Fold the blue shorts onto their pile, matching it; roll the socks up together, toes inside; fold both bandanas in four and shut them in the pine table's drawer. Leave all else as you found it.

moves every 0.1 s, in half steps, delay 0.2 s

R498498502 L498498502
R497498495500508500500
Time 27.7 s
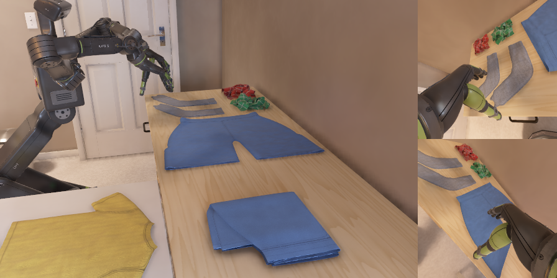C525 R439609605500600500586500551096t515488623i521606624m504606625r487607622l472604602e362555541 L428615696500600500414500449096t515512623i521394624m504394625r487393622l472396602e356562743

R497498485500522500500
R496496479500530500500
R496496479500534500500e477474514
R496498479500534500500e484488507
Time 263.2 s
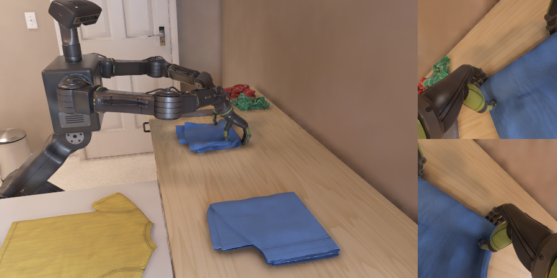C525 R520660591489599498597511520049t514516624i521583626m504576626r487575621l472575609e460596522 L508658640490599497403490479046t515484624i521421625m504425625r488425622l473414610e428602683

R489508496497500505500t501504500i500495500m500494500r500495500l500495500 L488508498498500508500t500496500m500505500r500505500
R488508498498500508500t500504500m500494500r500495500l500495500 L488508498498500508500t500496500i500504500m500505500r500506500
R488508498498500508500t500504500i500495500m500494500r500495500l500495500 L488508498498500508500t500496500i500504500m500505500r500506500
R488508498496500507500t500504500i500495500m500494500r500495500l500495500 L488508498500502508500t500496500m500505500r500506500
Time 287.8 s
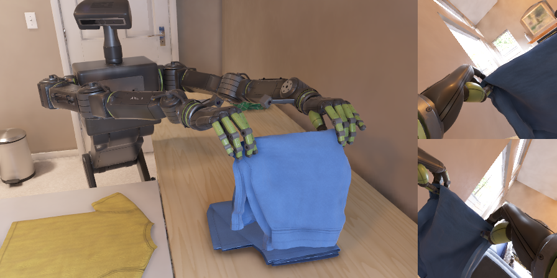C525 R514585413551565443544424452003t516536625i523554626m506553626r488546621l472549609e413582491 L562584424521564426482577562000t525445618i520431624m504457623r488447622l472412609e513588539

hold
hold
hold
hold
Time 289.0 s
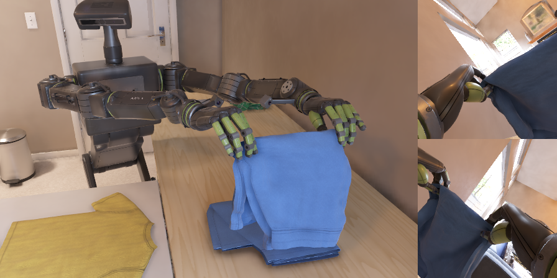C525 R515585413551565443544424452003t516536625i523554626m506553626r488546621l472549609e413582491 L562584424521564426482577562000t525445618i520431624m504457623r488447622l472412609e513588539

hold
hold
hold
hold
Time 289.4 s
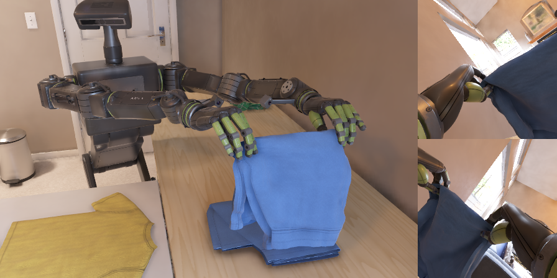C525 R515585413551565443544424452003t516536625i523554626m506553626r488546621l472549609e413582491 L562584424521564426482577562000t525445618i520431624m504457623r488447622l472412609e513588539

hold
hold
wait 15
R493510505 L497508505
R493524505500502498500 L496522507502500498500
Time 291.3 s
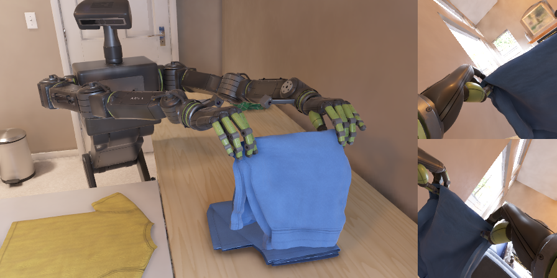C525 R515585413551565443544424452003t516536625i523554626m506553626r488546621l472549609e413582491 L562584424521564426482577562000t525445618i520431624m504457623r488447622l472412609e513588539

R492532507502502498500 L496532507
R494528509502502500500 L498530508
R494528511 L496528509
R494528511502502500500 L498528512502500500500
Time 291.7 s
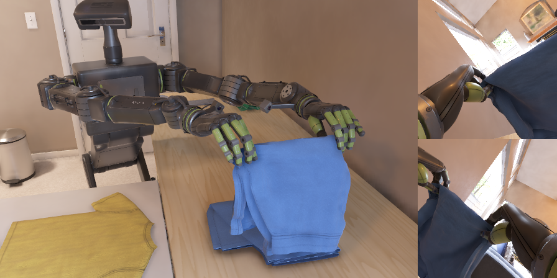C525 R515590414551565443543424452003t516536625i523554627m506553626r488546621l472549609e412584489 L563588425521565427483576563000t525445618i520431624m504457623r488447622l472412609e514590540

R494528511504502501500 L497528514504502501500
R495528513504502503500e498508500 L497528514506502501500
R493526515504500503500 L497526516506500501500
R492522519505500503500 L496524520506500501500
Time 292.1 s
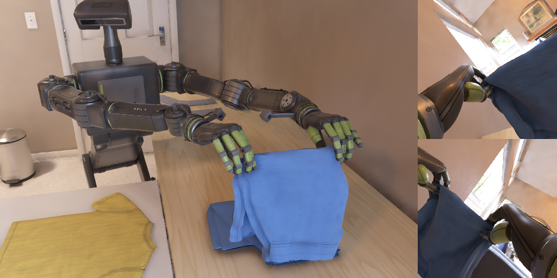C525 R515597416549566443543425450003t516536625i523554627m506553626r488546621l472549609e410587488 L563595426520566428483575564000t525445618i520431624m504457623r488447622l472412609e516595542

R492524519505502503500 L495526523506500501500
R494524521505502503500 L497522524506500501500
R494524521 L497524524505502503500
R494522519504500503500 L497522522505502503500e514504521
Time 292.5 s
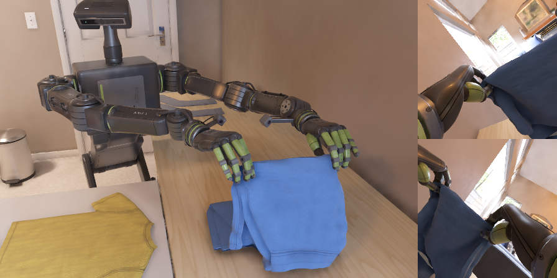C525 R514603419547569445545428447003t516536625i523554627m506553626r488546621l472549609e408589486 L563601429519569430483572567000t525445618i520431624m504458623r488447622l472412609e519598546

R494512511504500503500 L497512516504500501500e509502514
L496500509e503500505
R493494503
hold
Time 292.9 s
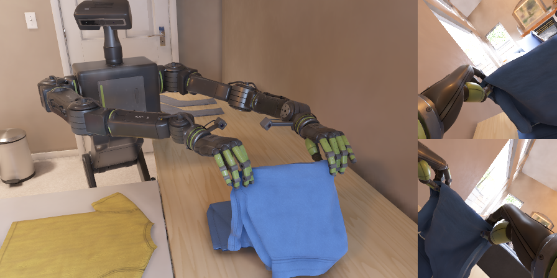C525 R514608422545572447546430445003t516536625i523554627m506553626r488546621l472549609e407591485 L563606432518572433483570570000t525445618i520431624m504458623r488447622l472412609e522599550

hold
hold
hold
hold
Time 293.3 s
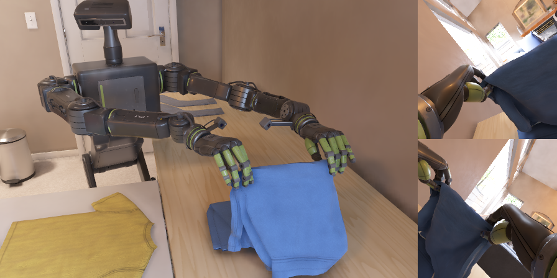C525 R514608422545572447546430445003t516536625i523554627m506553626r488546621l472549609e407591485 L563606432518572433483570570000t525445618i520431624m504458623r488447622l472412609e523599551

hold
hold
hold
hold
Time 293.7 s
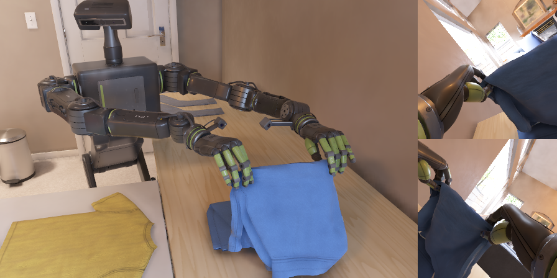C525 R514608422545572447546431445003t516536625i523554627m506553626r488546621l472549609e407591485 L563606432517572433483570570000t525445618i520431624m504458623r488447622l472412609e523599551

hold
R492510509502500500500 L496512511502500500500
R490524516 L496528518504500501500
R491532523504502503500e495510495 L497534522504500503500
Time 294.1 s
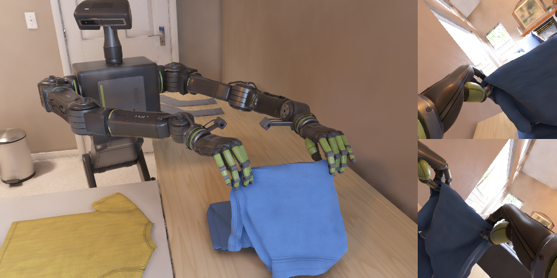C525 R514608422545572447546431445003t516536625i523554627m506553626r488546621l472549609e407591485 L563606432517572433483570570000t525445618i520431624m504458623r488447622l472412609e523599551

R491532523 L495532523504500503500
R491528525504502503500 L496530528506500501500
R490528529504502501500 L496528530
R490526529504502501500 L493528531504502501500
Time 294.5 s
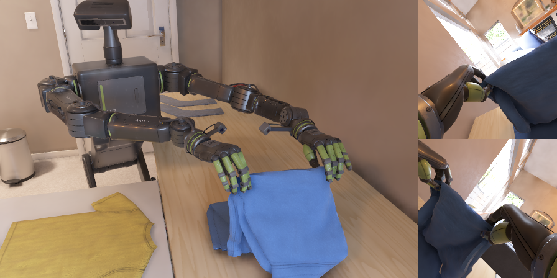C525 R514614426543574448547432443003t516536625i523554627m506553626r488546621l472549609e405593484 L562613435516574434482568571000t525445618i520431624m504458623r488447622l472412609e525602555

R490526529504504503500 L495528534504502501500
R490526529 L495528534504500501500
R490526531504502503500 L493526531504500501500
R490526531504502503500 L493526531506500501500
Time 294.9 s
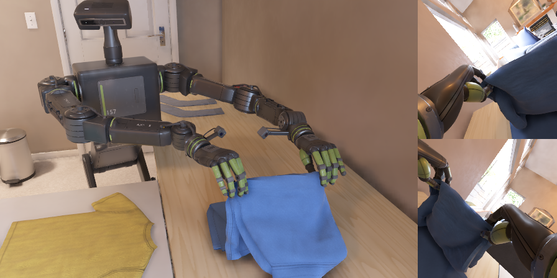C525 R512622433541576449547435440003t517536625i523554627m506553626r488546621l472549609e404597483 L562620442515576436483565574000t525445618i520430624m504458623r488447622l472412609e529606563

R489526532505502503500e500508500 L493526533506500501500
R489526532505504503500e500506502 L493526533506500501500
R490524531e500510502 L495526534506500501500
R491524533504502503500e500512502 L495526536506500501500
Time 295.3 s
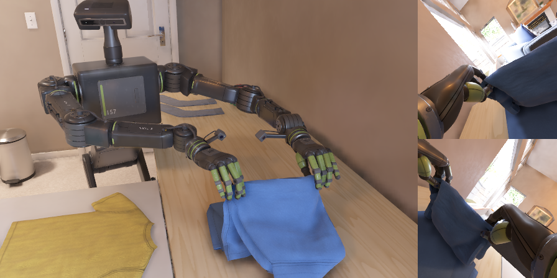C525 R511627439539578450547437439003t517536625i523554627m506553626r488546621l472549609e403599483 L561625447514577438483563575000t525445618i520430624m504458623r488447622l472412609e531607568

R489524532505502503500e500514502 L493526535506500501500
R491522535505504503500e503516505 L495522536
R491520535e503520505 L495520536504500501500
R491522535504502503500e501532506 L492522537506500501500
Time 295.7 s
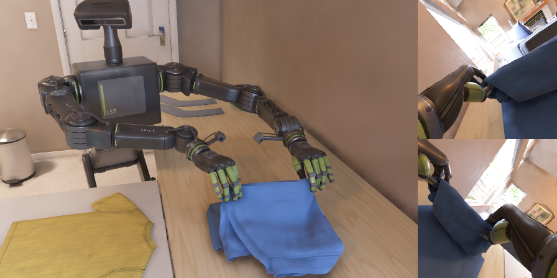C525 R510633445536580451547440436003t517536625i523554627m506553626r488546621l472549609e403601483 L560631454513580441483561578000t525445618i520430624m504457624r488447622l472412609e533609575

R489520534504502503500e501528506 L492520537505500503500
R488518536505502503500e503516505 L492518537506500501500
R490516537505504503500e505508505 L492520537506500501500
R490518537 L492518539506500501500
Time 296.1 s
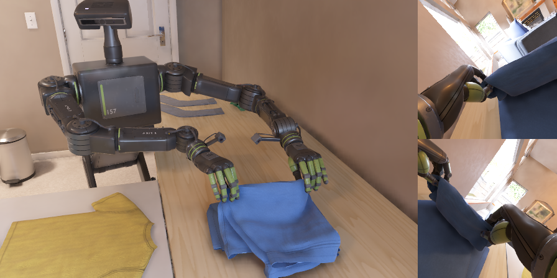C525 R509637453534581453547442433003t517536625i523554627m506553626r488546621l472549609e403606484 L559635461512581443483558579000t525446618i520430624m504457624r488447622l472412609e534610581

R490516539504502503500 L492516539506500501500
R490516539505502503500 L492516539506500501500
R490516539505504503500 L492516539506500501500
R490514539505504503500 L492516539506500501500
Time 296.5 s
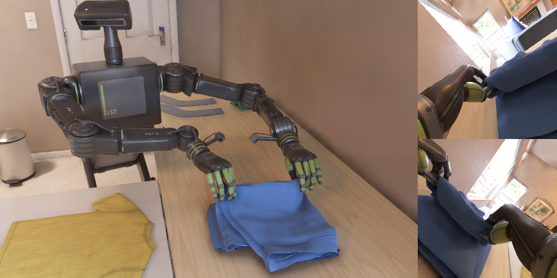C525 R507641460531583454546445431003t516536625i523554627m506553626r488546621l472549609e404608485 L557640468512583446483556581000t525445618i520430624m504457624r488447622l472412609e535611588

R489514541505502503500 L492514539506500501500
R489514541505502503500 L491512541508502502500
R490512539504502503500 L492510539
R493506525 L494506527504500501500
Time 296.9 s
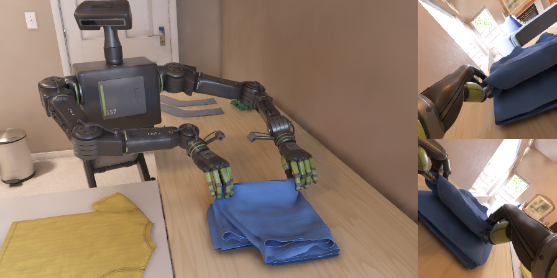C525 R506645468528585456546448428003t516536625i523554627m506553626r488546621l472549609e405611486 L556643476511585448483553583000t525445618i520430624m503457624r488447622l472412609e536610595

hold
L497502504
R496498501502500500500
hold
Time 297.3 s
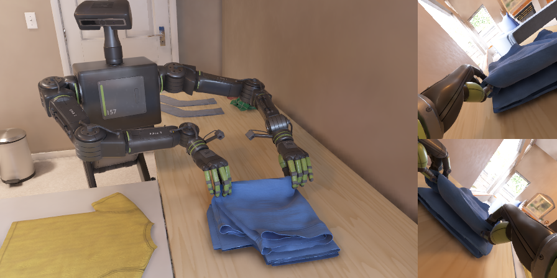C525 R505647473527586457546449427003t516536625i522554626m506553626r488546621l472549609e406612488 L555644481510586450484551585000t525445618i520430624m503457624r488447622l472412609e536609600

hold
hold
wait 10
R494500507493500496500 L497500505494500499500
R494502509487502493500 L496502509486500497500
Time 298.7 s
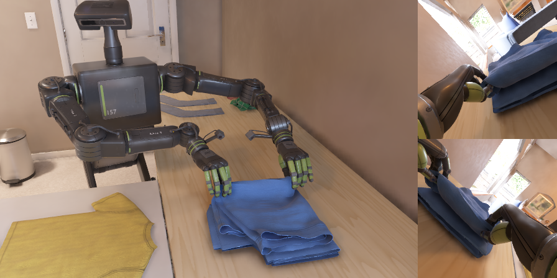C525 R505647473527586457546450427003t516536625i523554626m506553626r488546621l472549609e406612488 L555645481510586450484551585000t525445618i520430624m503457624r488447622l472412609e536609599

R494502509484502490500e501530513 L498504512482502496500
R496500509484502490500e499540516 L498504512482502498500
R494504509484502490500e499540516 L496504509480502498500
R492504507484502490500e499534514 L494506509480502496500
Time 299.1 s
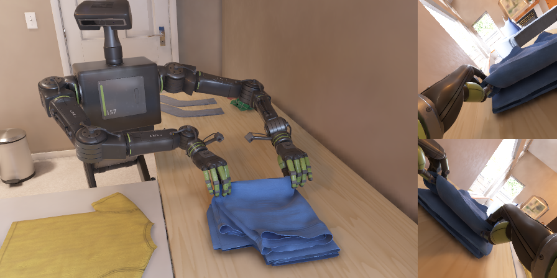C525 R505647474530581450542442431003t516536625i523554626m506553626r488546621l472549609e406615489 L555645481511582443485558580000t525445618i520430624m503457624r488447622l472412609e535610602

R494504509484502488500e501534516 L494504509482502496500
R494502509484502490500e502534519 L496504509484500497500
R495500505489502494500 L497502505488500498500
hold
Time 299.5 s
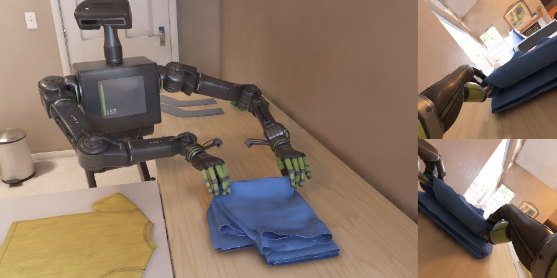C525 R505648475535573441537431437003t516536625i523554627m506553626r488546621l472549609e406623492 L555645482511572432488569571000t525445618i520430624m503457624r488447622l472412609e533617606

hold
hold
Rt503535483i497482491m499490494r500500499l500502500 L498496502t494489493i501512497m501502497r500498500
R495496503t500515494i498497497m498503498r499511501l498510501 L498494502t492507501i501505499m500490501r499489501l500505501
Rt499490499i499515499m498517499r499522502l499521501 L498494502t490528506i501497500m500474502r499485501l501512501
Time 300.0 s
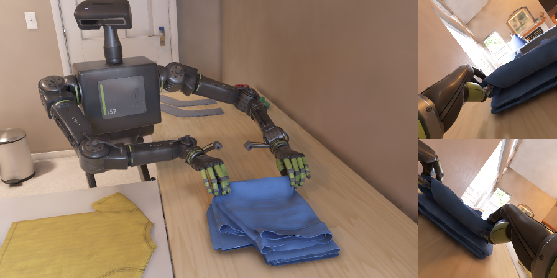C525 R505648475536569437534427441003t516536625i522554627m506553626r488546621l472549609e405625493 L555646483512568428489573567000t525445618i520430624m503457624r488446622l472412609e532620606

R498494502t499480500i499516500m499521500r500522501l501524500 L496494499t490535507i501494501m499473503r499482500l501512500
Rt499478501i499519499m499518500r501514499l502517499 L496492499t492533504i500493501m502480500r501488499l500504499
R498494502t499487500i500511499m500508500r501510499 L496492499t497517501i500496501m501488500r501493499l500501499
R498494502t500497500i500504500l500504499 L496492499t499504500i500499500m501495500l500498499
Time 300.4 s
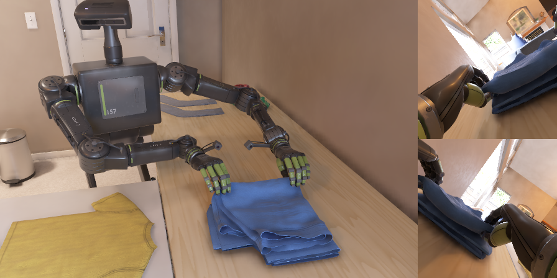C525 R505647475536569437534427441031t515524624i521569626m504572626r487568622l472572610e405625493 L555645482512569428489573568030t516474624i521426625m503432626r487429622l473424610e532620606

R498494500t500501500m500499500 L496492499t501498500
R498494500i500499500 L496490499i500501500r500499500l500499500
R498494502 L496490499
R498494502 L496492499t500499500
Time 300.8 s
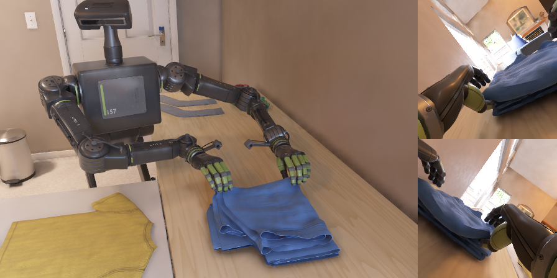C525 R505647475536569437534427441044t515517625i521576626m504576625r488575621l472577609e405625493 L555644482512569428489573568044t515484625i521424625m504424626r488425621l473422609e532619606

R498494502 L496492499
R498494502 L498492500
R498494502 L498492500
hold
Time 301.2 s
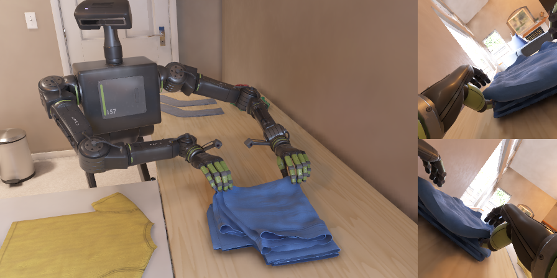C525 R505646475536569437534427441043t515518625i521575625m504576625r488575621l472578609e405625493 L555643482512569428489573568043t515482624i521425626m504424626r488424621l473422609e532619606

hold
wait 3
R496496499 L494496499
R496496497 L492496498
hold
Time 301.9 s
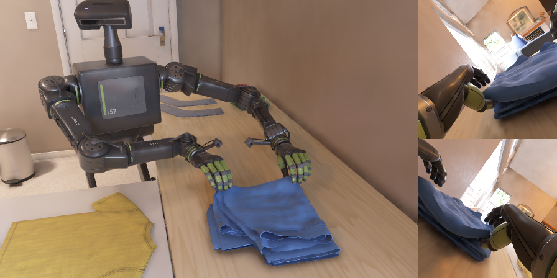C525 R505645475536569437534427441043t515518625i521575625m504576625r488575621l472578609e405625493 L555642481512569428489573568042t515482624i521425626m504424626r488424621l473422609e533618606

hold
hold
R490498516 L494496517502500500500
R483498531502500500500 L491496535
R477496540 L489496543502500500500
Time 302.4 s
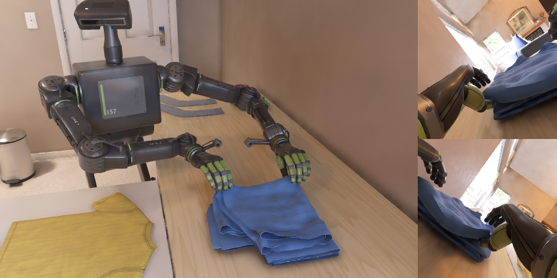C525 R505645475536569437534427441043t515518625i521575625m504576625r488575621l472578609e405624492 L554642481512569428489573568042t515482624i521425626m504424626r488424621l473422609e532619605

R476494538502498502500 L487496542
R473494529504498503500 L488494538504500501500
R469490522507498506500e486496487 L487488532510500502500
R465468513516496510500e484482478 L486468519518500504500
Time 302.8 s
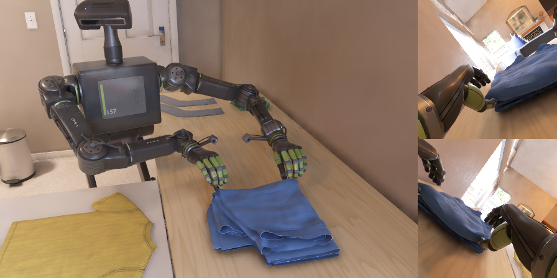C525 R501645482536570438535428440043t515518625i521575625m504576625r488575621l472578609e404626492 L553642489512570429489572569042t515482624i521425626m504424626r488424621l473422609e532618613

R460444504522496513500e482468470 L485446513525498505500
R462428498524496513500e485446464 L486434509528496504500
R462424496521496515500e489438467 L483432505526496503500
R463424492523496515500e487446473 L484432497525496505500
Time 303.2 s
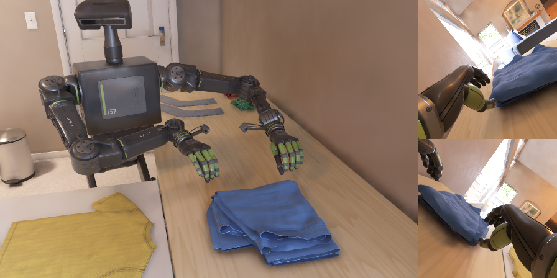C525 R494639485533578447541437434043t515518625i521575625m504576625r488575621l472578609e400623488 L551636494510578438486563577042t515482624i521425626m504424626r488424621l473422609e533608617

R464430486525494517500e485456476 L486432491529496508500
R465430474525494519500e484456478 L485432483531494508500
R465426464527492520500e480450477 L486430477533494507500
R465426454527492518500e473426474 L490432471531494507500
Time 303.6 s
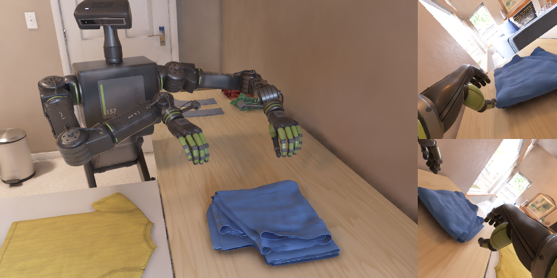C525 R486624484525589462550455426043t515518625i521575625m504576625r488575621l472578609e397612481 L548623495508589456481545587042t515482624i521425626m504424626r488424621l473422609e535604611

R464426449525492517500e461408471 L490430467531494507500
R466428448523492515500 L491430465529494506500
R469434453521494515500 L490434469525494505500
R479458471514496509500e479444494 L492458482516496501500
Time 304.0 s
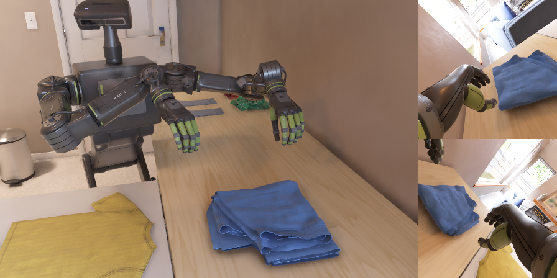C525 R478610475513597481559477423043t515518625i521575625m504576625r488575621l472578609e390597476 L546609489505597478475523594042t515482624i521425626m504424626r488424621l473422609e537603590

hold
R498496502
R499500504 L500500502500500500500
L498498500
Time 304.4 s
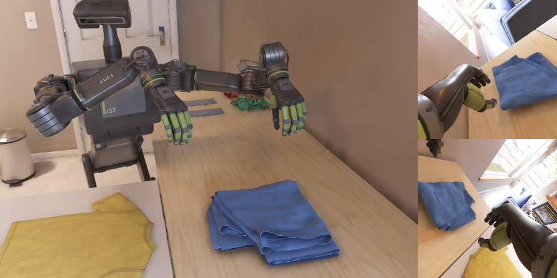C525 R474601468507599492563490423043t515518625i521575625m504576625r488575621l472578609e386586474 L545601485503599490472510596042t515482624i521425626m504424626r488424621l473422609e535596577

hold
hold
R496500501
R496500499
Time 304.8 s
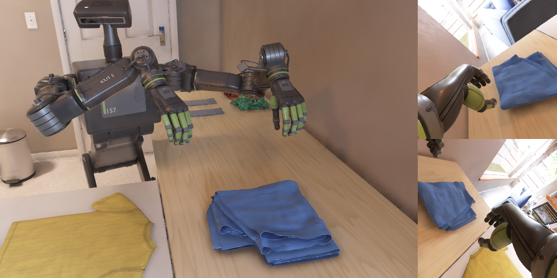C525 R474601468507599492563490423043t515518625i521575625m504576625r488575621l472578609e386586474 L545601485503599490472510596042t515482624i521425626m504424626r488424621l473422609e535596577

hold
hold
hold
B496500504
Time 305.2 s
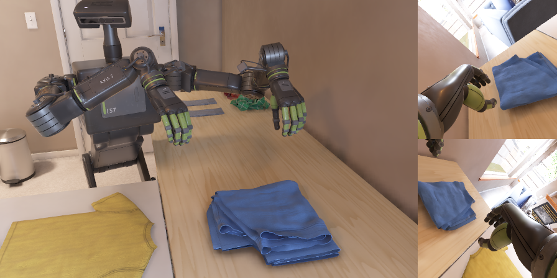C525 R474601468507599492563490423043t515518625i521575625m504576625r488575621l472578609e386586474 L545601485503599490472510596042t515482624i521425626m504424626r488424621l473422609e535596577

B485498517
B471496535
B458493551
B449491561
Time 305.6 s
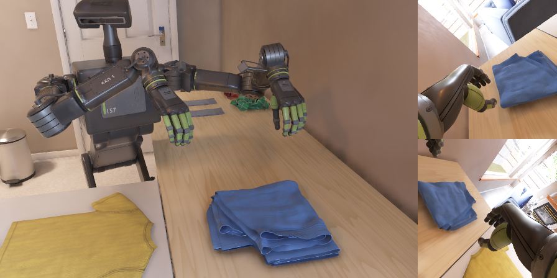C525 R476602470507600493564490424043t515518625i521575625m504576625r488576621l472578609e387586476 L546602489503600491471509595042t515482624i521425626m504424626r488424621l473422609e534596581

B447491563
B450492558
B460494548
B472496534
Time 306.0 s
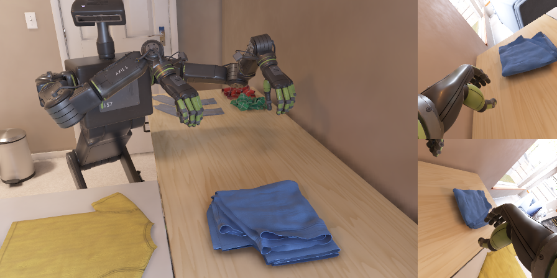C525 R480600502508599493576489436043t515518625i521575625m504576625r488575621l472578609e393586491 L546600533505599491455511589042t515482624i521425626m504424626r488424621l473422609e520596620

B488498515
B497501507
B498505511
B494509522
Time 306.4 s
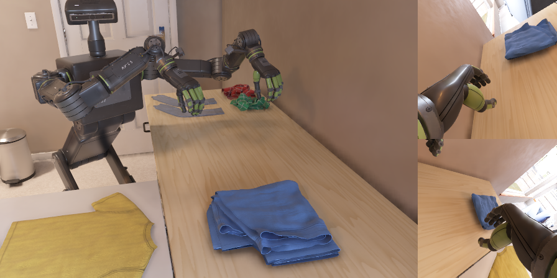C525 R480600521509599494582489444043t515518625i521575625m504576625r488575621l472578609e395586501 L543600558506599491446511583042t515482624i521425626m504424626r488424621l473422609e507596642

B489512532
B485515541
B482518549
B479521557
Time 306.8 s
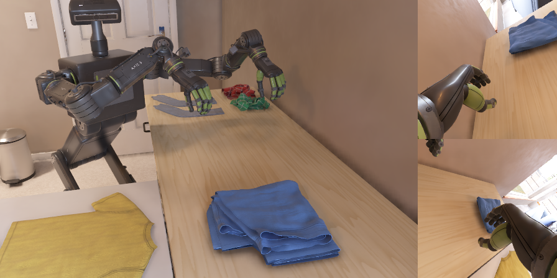C525 R487601529509599495585490449043t515518625i521575625m504576625r488575621l472578609e402586505 L548601570506600492441510580042t515482624i521425626m504424626r488424621l473422609e506596653

B477523564
B475525570
B474526574
B472528578
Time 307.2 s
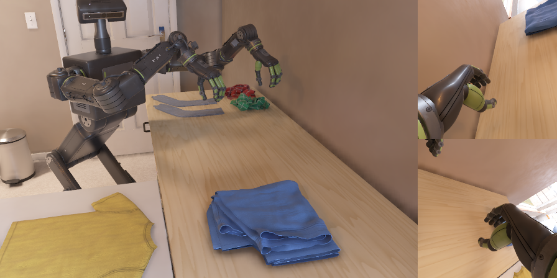C525 R498601560510599496593490464043t515518625i521575625m504576625r488576621l472578609e419586522 L551601611507600493429510569042t515482624i521425626m504424626r488424621l473422609e497596685

B471528581
B470529583
B471528581
B472528580
